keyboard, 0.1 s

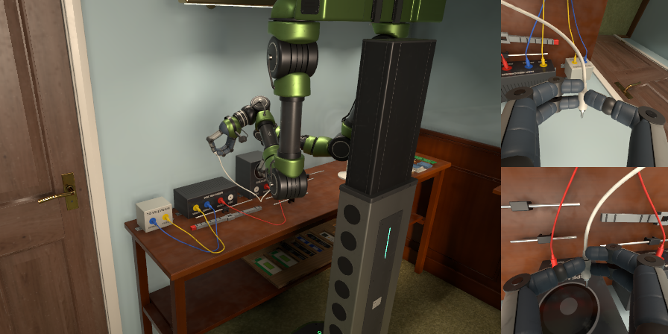R 95 691 1620, -12 99 -9, -74 -15 -65, 1, tips 0 -8 125, 12 10 130, -12 12 131. L -123 475 1336, -55 84 -6, -63 -46 -63, 1, tips 0 8 126, 12 -9 130, -12 -12 131. Base. Camera 820, 1 37 93, 100 -2 0

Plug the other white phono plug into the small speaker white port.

R> a3 f17 w3 x1 L> d2 r2 s1 j1 x1
